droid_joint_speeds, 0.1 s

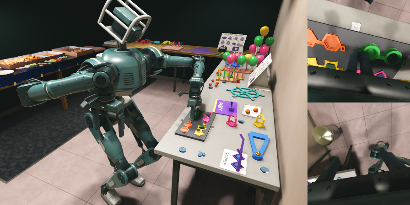R joints 111 82 -92 116 -79 105 110, 356 -386 920, 0 0 -100, -97 -25 0, 100. L joints 83 54 -95 119 81 -82 -100, 386 206 749, 0 -1 -100, -25 97 -1, 9. Torso joints 248. Base. Camera 916 -796 1349, -58 70 -42, 77 64 1

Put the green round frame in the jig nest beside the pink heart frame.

[0.00, 0.00, 0.00, 0.00, 0.00, 0.00, 0.00, 0.09, -0.04, 0.00, -0.02, 0.01, -0.05, 0.03, 0.02, 1.00, 0.000, 0.000, 0.000, 0.00]
